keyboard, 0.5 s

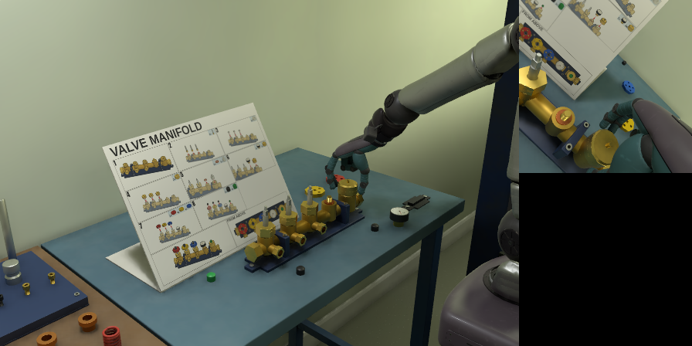R 204 546 1227, 1 100 0, -83 1 56, 55, tips 15 12 125, 24 82 126, 6 82 126, -10 40 66, -21 39 60. Base. Camera 632, 0 38 92, 100 1 0

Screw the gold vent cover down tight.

> a1 q51
